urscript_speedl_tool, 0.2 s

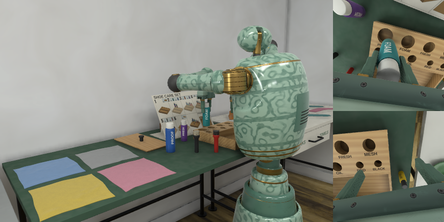R 455 320 1735, 0 100 0, 67 0 74, 110. L 228 288 1574, -1 100 0, 76 1 65, 43. Base. Camera 466, -1 18 98, 100 3 0

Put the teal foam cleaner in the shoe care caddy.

speedl(in_tool([0.000, 0.000, 0.000, 0.00, 0.00, 0.00]), a=5) # right
rq_move(0) # right
speedl(in_tool([0.051, 0.184, 0.010, 0.00, 0.00, 0.00]), a=5) # left
rq_move(167) # left
set_base([0.000, 0.000, 0.00])
